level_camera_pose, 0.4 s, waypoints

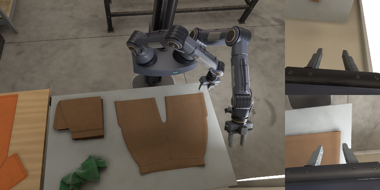R 454 1084 599, 0 100 0, 99 0 12, 50. L 497 918 199, 9 71 -70, 99 0 12, 50. Base. Camera 1998, 4 89 45, 100 -4 0
R614771400500600500599500512050 L624730300509571430599500512050 B500500500

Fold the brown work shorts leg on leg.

R617789399500600500599500512050
